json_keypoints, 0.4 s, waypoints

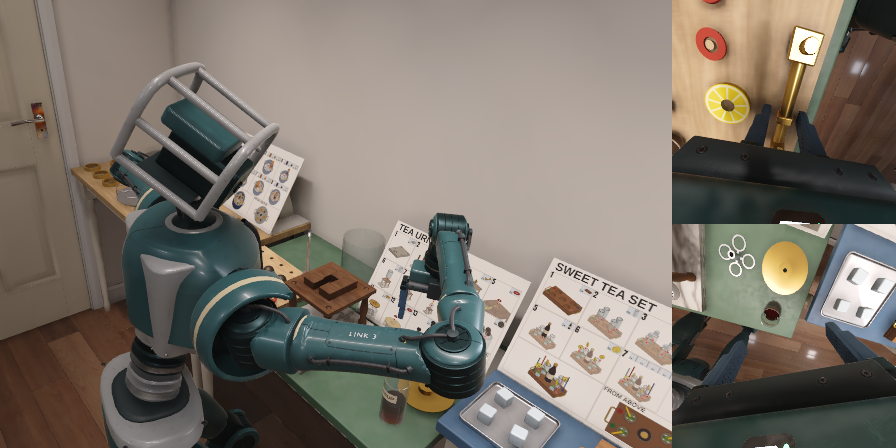R 439 -233 285, 0 1 -100, 67 -74 0, 110. L 220 378 35, 0 0 -100, -99 -16 0, 36. Base. Camera -192 -808 907, 49 74 -45, 85 -52 7
{"right": {"points": [438.4, -233.6, 405.3, 395.3, -184.8, 285.4, 482.6, -281.2, 285.2]}, "left": {"points": [219.8, 378.4, 154.8, 192.4, 373.4, 34.8, 247.2, 382.5, 34.7]}, "base": [0.0, 0.0, 0.000]}

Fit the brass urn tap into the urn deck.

{"right": {"points": [438.6, -233.5, 405.4, 395.5, -184.7, 285.5, 482.8, -281.1, 285.3]}, "left": {"points": [219.8, 378.4, 154.9, 209.9, 376.3, 35.0, 229.6, 379.6, 34.9]}}
